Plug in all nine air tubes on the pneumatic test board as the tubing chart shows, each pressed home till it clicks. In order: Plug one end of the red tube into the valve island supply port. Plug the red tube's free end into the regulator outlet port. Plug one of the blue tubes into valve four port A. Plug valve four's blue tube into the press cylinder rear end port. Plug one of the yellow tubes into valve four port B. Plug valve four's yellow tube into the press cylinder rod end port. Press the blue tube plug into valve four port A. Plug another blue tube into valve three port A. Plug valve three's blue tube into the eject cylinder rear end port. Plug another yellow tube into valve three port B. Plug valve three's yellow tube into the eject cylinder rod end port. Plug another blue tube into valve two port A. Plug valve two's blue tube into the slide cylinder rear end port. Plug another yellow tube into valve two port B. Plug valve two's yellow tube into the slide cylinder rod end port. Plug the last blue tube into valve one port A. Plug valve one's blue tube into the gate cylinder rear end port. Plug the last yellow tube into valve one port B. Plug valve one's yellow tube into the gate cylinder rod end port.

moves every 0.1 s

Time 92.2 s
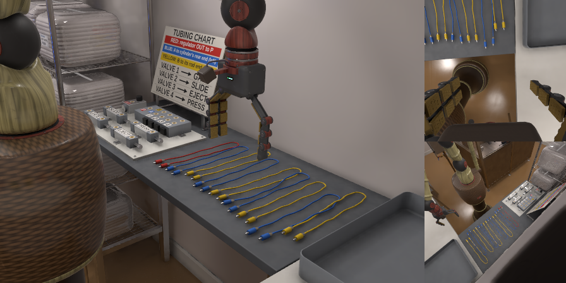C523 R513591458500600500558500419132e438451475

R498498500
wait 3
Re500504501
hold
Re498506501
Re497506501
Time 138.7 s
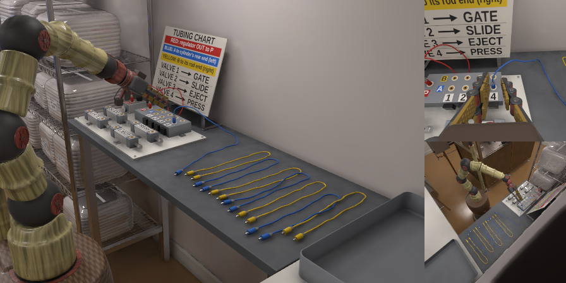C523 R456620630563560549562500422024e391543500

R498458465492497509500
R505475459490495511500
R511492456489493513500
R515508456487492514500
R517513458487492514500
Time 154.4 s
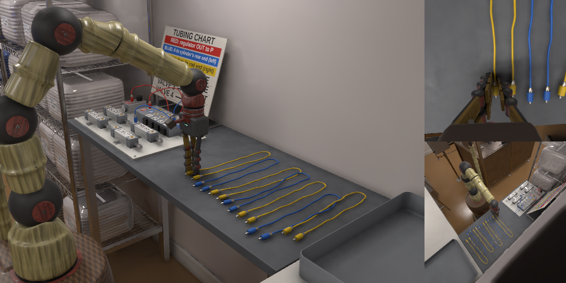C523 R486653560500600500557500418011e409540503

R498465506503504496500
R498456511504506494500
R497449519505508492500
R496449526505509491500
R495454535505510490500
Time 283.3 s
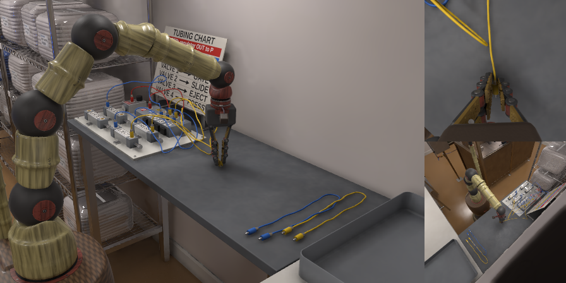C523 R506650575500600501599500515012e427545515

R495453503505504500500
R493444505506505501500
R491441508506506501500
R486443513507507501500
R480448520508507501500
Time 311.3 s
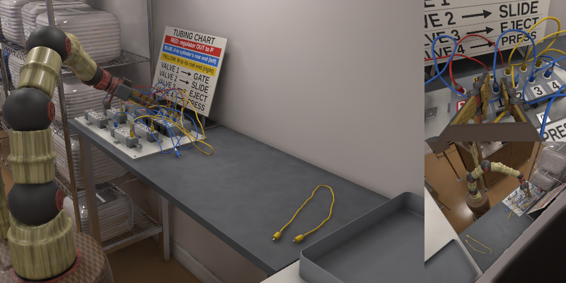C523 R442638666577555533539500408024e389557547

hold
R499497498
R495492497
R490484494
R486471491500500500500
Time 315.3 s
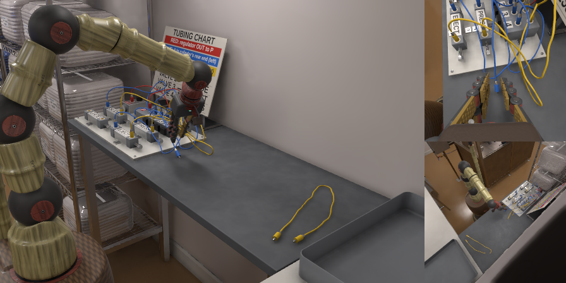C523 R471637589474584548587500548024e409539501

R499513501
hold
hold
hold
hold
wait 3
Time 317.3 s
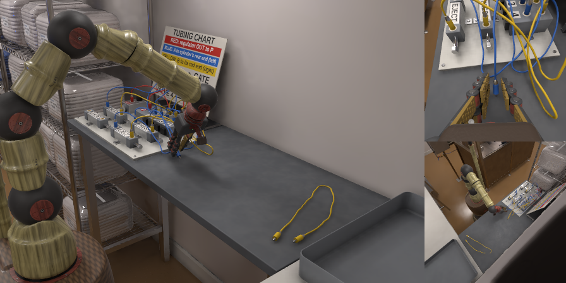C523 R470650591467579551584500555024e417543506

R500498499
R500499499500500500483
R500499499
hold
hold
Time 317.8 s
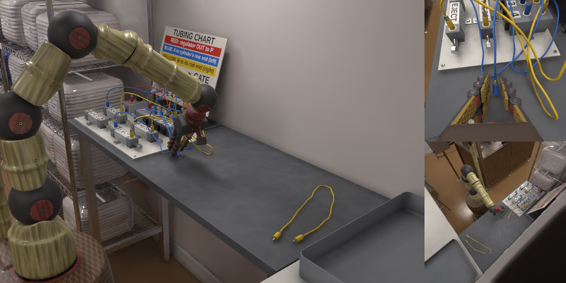C523 R470650591467579551584500555019e417543506

hold
hold
hold
hold
hold
hold
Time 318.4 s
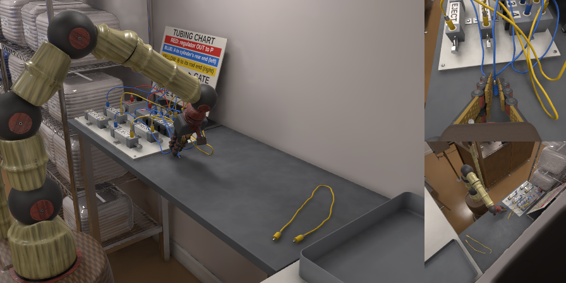C523 R470650591467579551584500555012e417543506

R499490499500501500500e495503497
R498480500501503500500
R496465502501505500500
R494453504501506501500
R493445505501507501500
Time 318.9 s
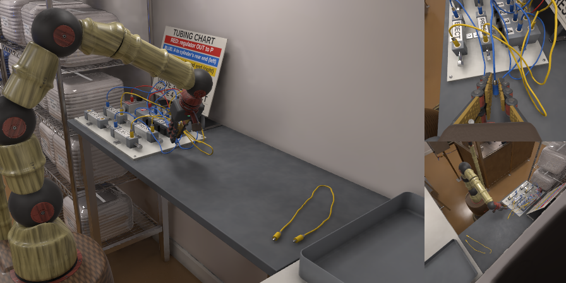C523 R468636592471579554588500548012e410541502

R491443507502508501500
R486444512503509501500
R479448518503511502500
R471457526503512502500
R466466531504512501500
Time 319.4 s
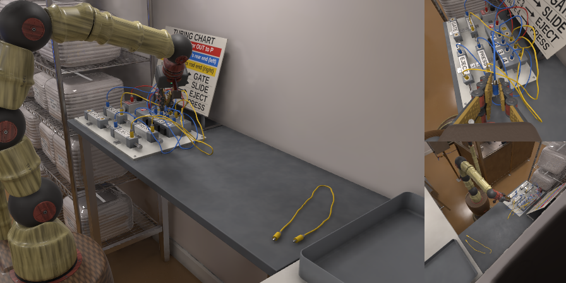C523 R458611602480576562595500531012e396536494

R461477536504512501500
R459484538504512501500
R458489539504512501500
R458490538504512501500
R457491538504512501500
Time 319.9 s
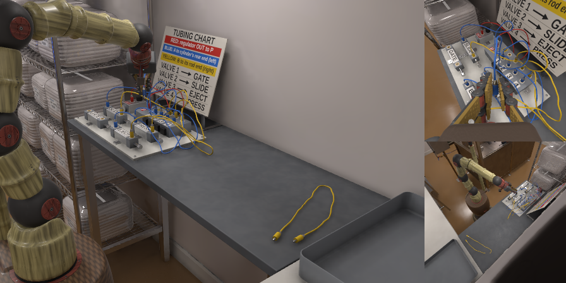C523 R438605622493572569599500510012e389535488

R457491538504511500500
R457491539504511500500
R458491539504511500500
R457491539504511500500
R457490539504511500500
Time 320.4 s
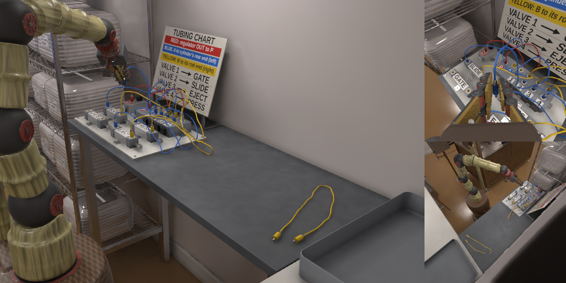C523 R417601642508569572599499490012e389534491

R456490539504511500500
R456491539503511500500
R456491539504512500500
R457491539504512500500
R457491539504512499500
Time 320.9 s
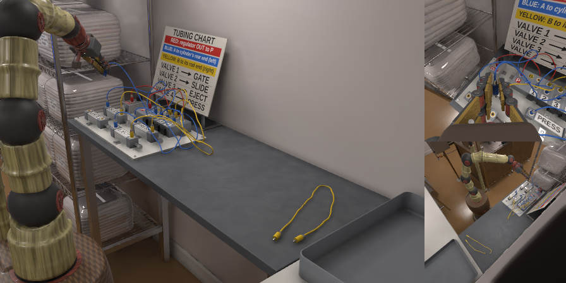C523 R396597662523565572595499470012e388536507

R458492538504511499500
R459500538504512499500
R461510536504513499500
R468527529504514498500
R476541520504514498500
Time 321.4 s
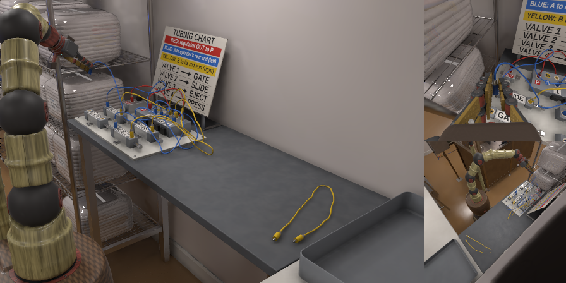C523 R377603681541561568586499449012e377544531

R488552509504512498500
R495555502503510498500
R500554498502508499500
R500550498502508499500
R500538498501506499500
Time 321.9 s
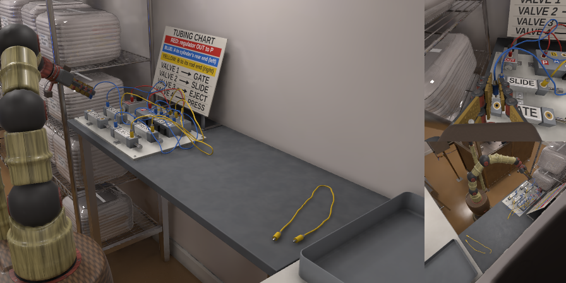C523 R375629683554556563576500435012e370555544

R499527498501504499500
R500511498
hold
hold
hold
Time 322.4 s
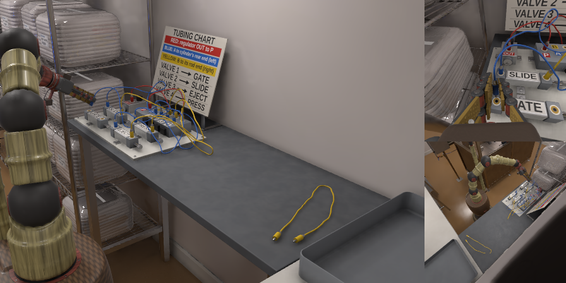C523 R375634682555556562575500434012e368558547

hold
R500503499
R501506499
R500507498
R498505497
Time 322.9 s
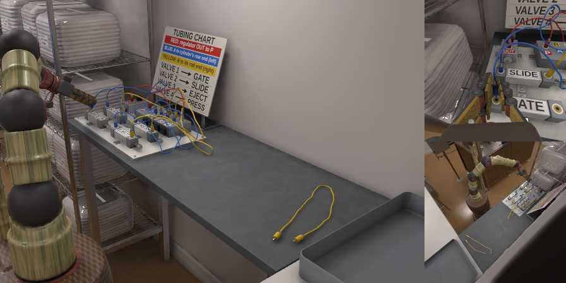C523 R375637683555556562575500433012e368559547

R497503495
R496504494
R495504493
R495504492
R495502492
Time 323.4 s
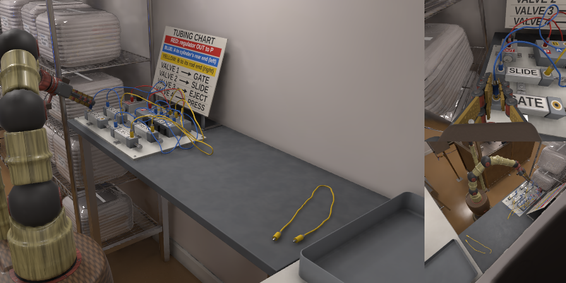C523 R374637681556554563575500434012e367559547

R494501492
R494502492
R495503493
R497506495
R499509497
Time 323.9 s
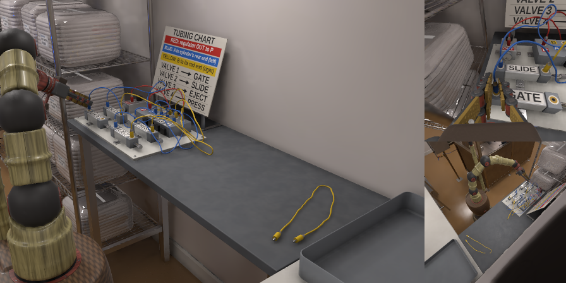C523 R372637679556554563575500434012e367558545

R500512497
R500514497
R499514497
R499513497
hold
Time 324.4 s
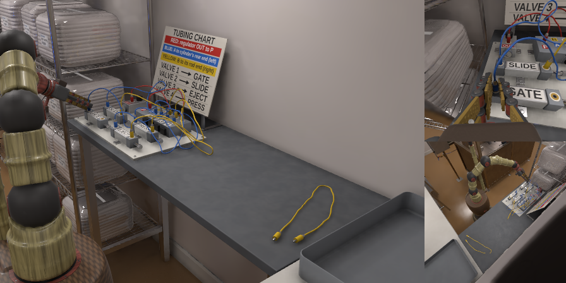C523 R372640679556554563575500433012e366559546

hold
hold
R500503499
R499500499498500501512
R499499499
hold
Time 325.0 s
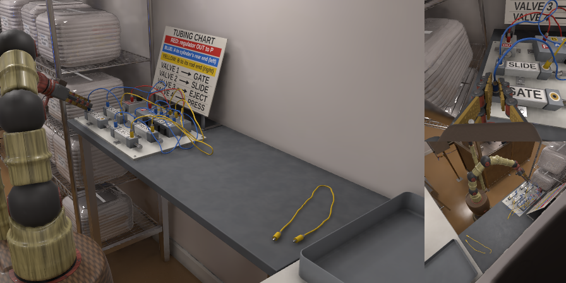C523 R372640679556556562574499433012e367559546

hold
hold
hold
hold
hold
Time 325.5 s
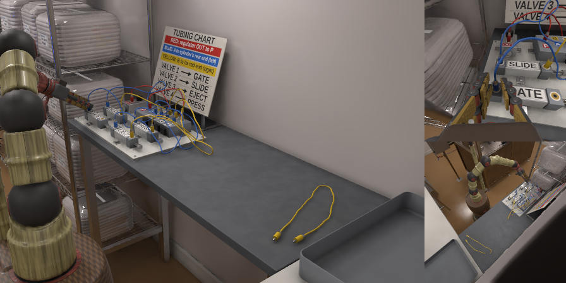C523 R371640679555556562575500433023e367559546

R500497498
R497492494
R493483490
R489468485
R490456482499500501500
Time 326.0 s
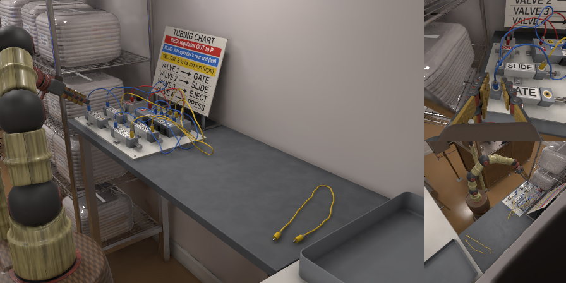C523 R368632675555556562575500434024e367556542

R493446481498501502500
R497442483497501502500
R499440483497500502500
R502442481497500503500
R509447473496500504500
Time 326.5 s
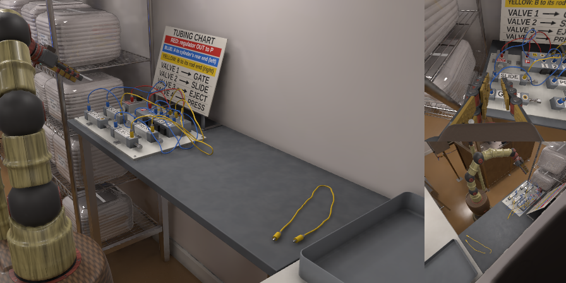C523 R368604666553561559575500434024e371546530

R519456465495500504500
R530472459495499504500
R537487456495499504500
R541499455495499504500
R541503455495500504500
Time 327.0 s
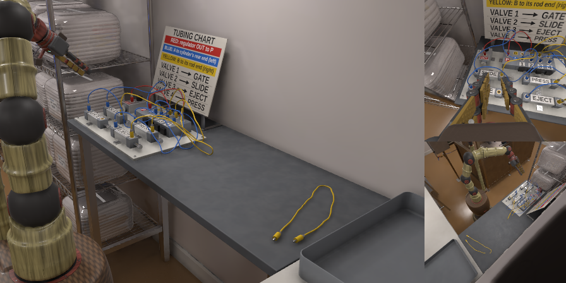C523 R382596647547568556576500435024e381538510

R541505455495500504500
R541506455495499504500
R542506455495499504500
R542506455495499504500
R542506456494500503500
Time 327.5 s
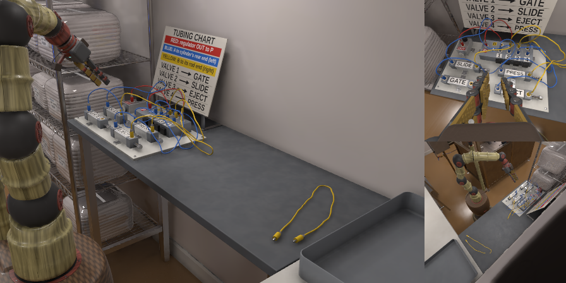C523 R405600623540576551578501437024e389535487

R541506456494500503500
R541506456494500503500
R542505455495499504500
R542505455495499504500
R542505455495499503500
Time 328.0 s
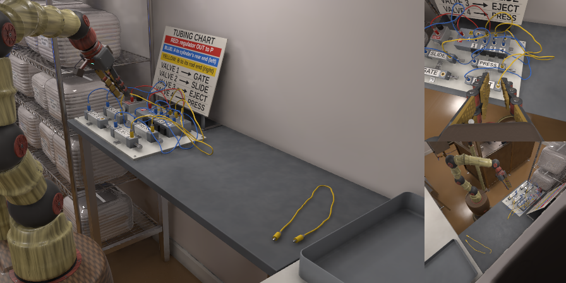C523 R424603604534582545579501439024e386536470

R542506456494500503500
R542506456494500503500
R542506455494499503500
R542506455495499503500
R542507455495500503500
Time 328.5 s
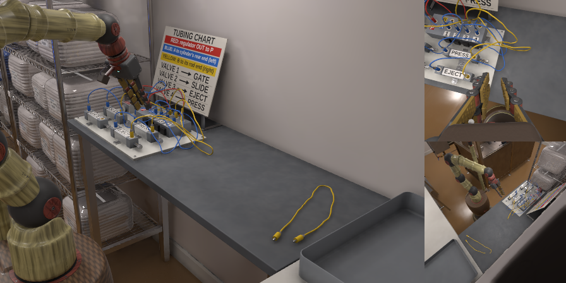C523 R447608580527588539581501441024e376538464

R543507455494500502500
R543507455494499502500
R543507455494499503500
R543507455494499503500
R543507455493500502500
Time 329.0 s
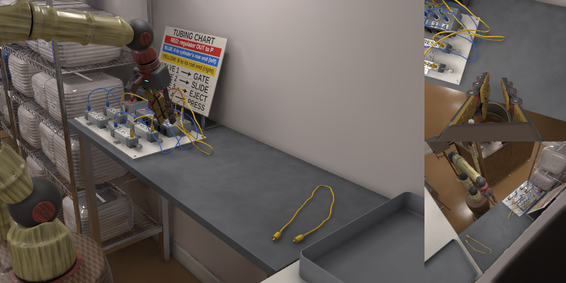C523 R468611558521592532582501443024e371537473

R543507455493500502500
R542507454494499503500
R542507454494499503500
R542508455494499503500
R543508455493499502500
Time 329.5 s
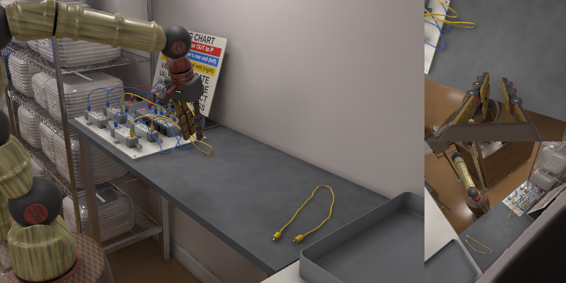C523 R488615536514596524584501445024e380535484

R543508455493499502500
R542508455493499503500
R542508455493499503500
R542508455494499503500
R543508455494499502500
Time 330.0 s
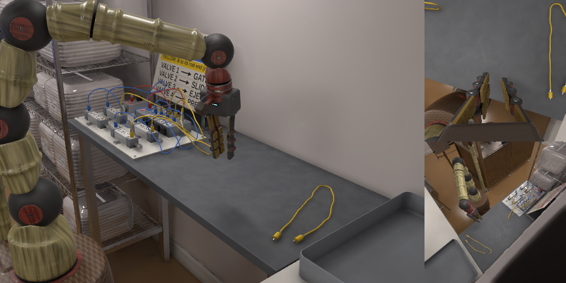C523 R509620514508598516585501447024e400535489

R542508455493499502500
R542509456493499502500
R541513457493499502500
R539519458494499502500
R536528462494500502500
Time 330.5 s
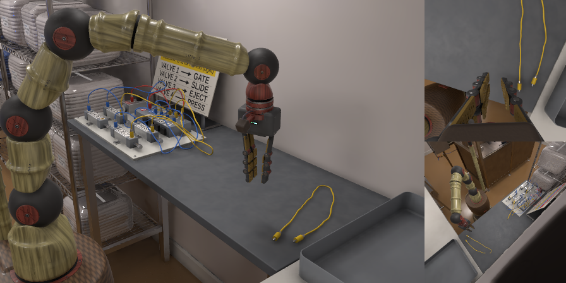C523 R530627493503600507586501449024e422539488

R533535466495500502500
R528540471495499502500
R522540476496499501500
R515533483496499500500
R510523490
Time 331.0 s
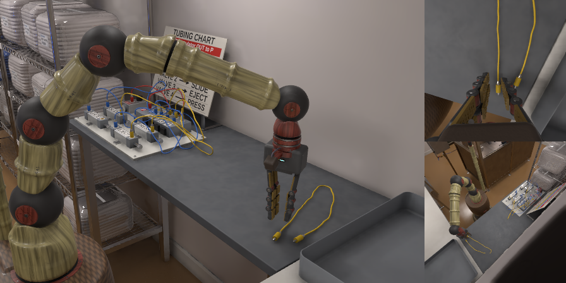C523 R542645480500600501587501450024e440547485

R505511496
hold
hold
hold
hold
hold
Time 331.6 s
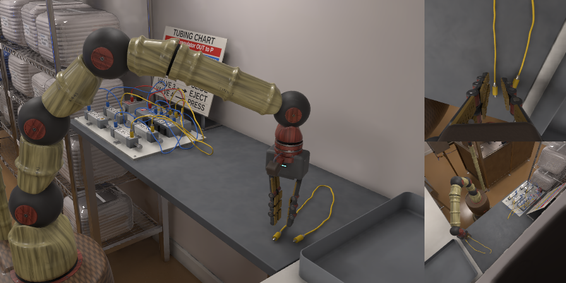C523 R543647480500600500587500450024e442548485

R498499501
hold
R498498501
hold
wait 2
R496504497500501500500
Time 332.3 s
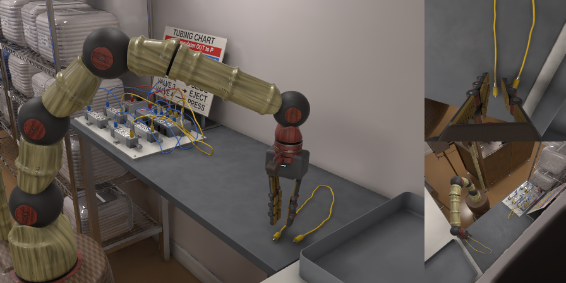C523 R543647480501600500587500450024e442548485

R494510494500502500500
R493514492500502500500
R494513492500502500500
R495508495
hold
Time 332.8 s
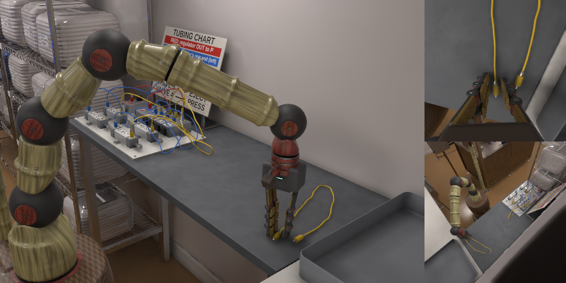C523 R541653477500600500585500447024e442549484

hold
R498498500500500500483
hold
hold
hold
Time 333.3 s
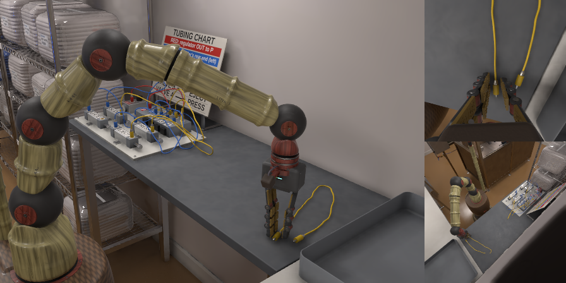C523 R540653476500600500585500447020e442549483

hold
hold
hold
hold
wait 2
R498490502
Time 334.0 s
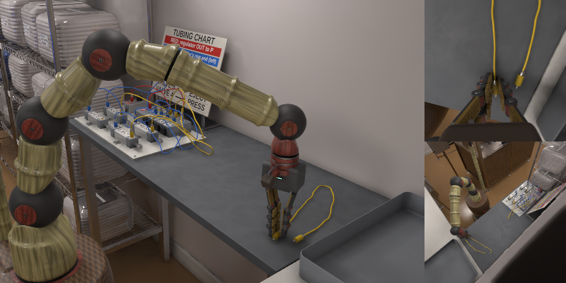C523 R540653476500600500585500447012e442549483

R498480503501501499500
R497464505502502498500
R496454506503502498500
R495445508503502498500
R493442510503502498500
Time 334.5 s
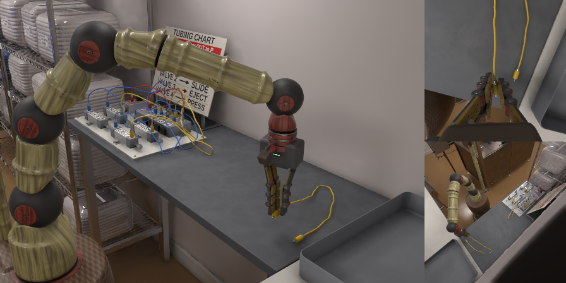C523 R539636479503600503584499445012e435544484

R488444516504503498500
R482448523505503498500
R475456531505504497500
R470465537505504497500
R465475542505504497500
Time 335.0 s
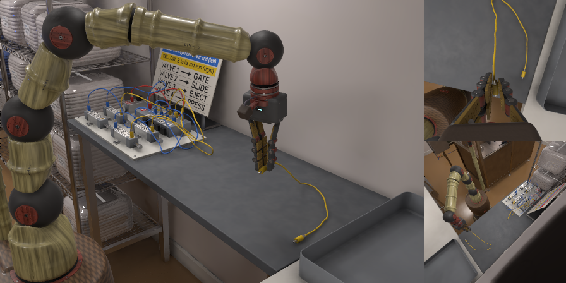C523 R532615489508599509581499441012e420538487

R463483544505504497500
R462488545506503497500
R461489546506503497500
R461490546505503497500
R461490546505504497500
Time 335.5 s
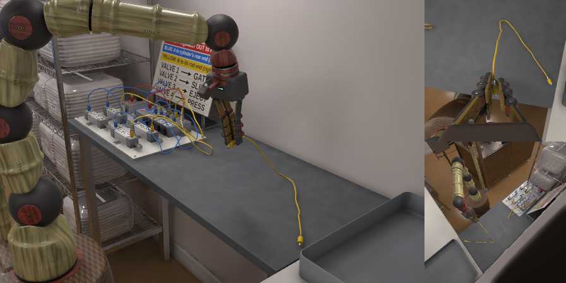C523 R512607514516597517576499435012e397534489

R462490545505504497500
R462490545505503497500
R462490545505503496500
R461490545506503496500
R461490545506503496500
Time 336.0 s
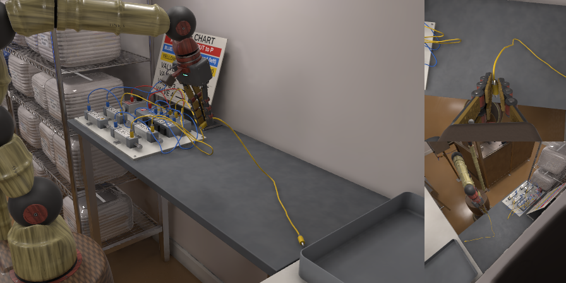C523 R493602537524594523572498430012e379534484

R462490545505503497500
R463490545505503497500
R463490545505503497500
R462491545505503496500
R462490545505503496500
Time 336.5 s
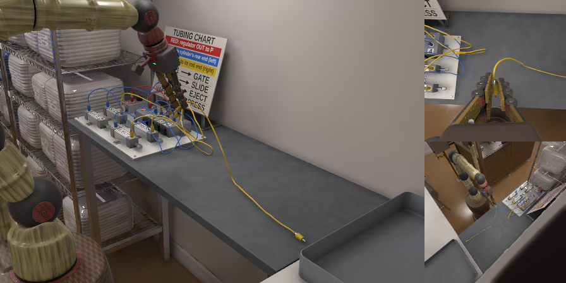C523 R476599557531591527568499426012e372536474

R462491545505503496500
R463491546505503497500
R465491547505503496500
R468492549505503496500
R473493552505503496500
